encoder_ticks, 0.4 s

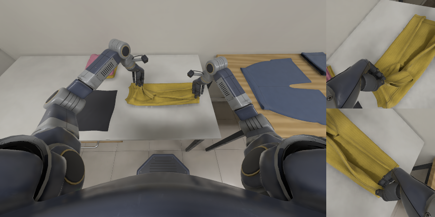R joints 40 52 -62 82 45 -93 19, 513 -204 858, -42 0 -91, 90 13 -42, 0, tips 15 39 125, 21 54 126, 4 53 126, -12 47 121, -28 49 110. L joints 29 69 -68 68 64 -86 18, 563 139 904, -41 1 -91, -87 30 40, 0, tips 14 -45 124, 21 -52 126, 4 -47 123, -13 -47 122, -28 -49 109. Torso joints 570. Base. Head 0 60. Camera 101 0 1414, 50 0 -87, 0 -100 0
2499,2642,1339,2977,2565,989,2264,0,15,39,125,21,54,126,4,53,126,-12,47,121,-28,49,110,2373,2829,1269,2826,2775,1072,2248,0,14,-45,124,21,-52,126,4,-47,123,-13,-47,122,-28,-49,109,570,0,0,2048,2047,2731

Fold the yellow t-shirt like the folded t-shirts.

2443,2668,1354,2864,2590,993,2247,0,20,77,105,19,34,116,5,41,120,-12,47,121,-28,49,110,2272,2843,1282,2606,2786,1105,2179,0,20,-77,105,19,-31,116,5,-41,121,-13,-47,122,-28,-50,109,569,0,0,2048,2048,2730
